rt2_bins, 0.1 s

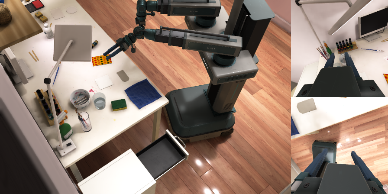R 466 -275 941, 0 0 -100, 0 -100 0, 80. L 748 25 1094, 89 27 -36, 21 -96 -19, 33. Camera 805 1230 2432, -14 -54 -83, -97 22 1

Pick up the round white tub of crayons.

0 128 128 121 128 128 128 0 128 128 120 128 128 128 149
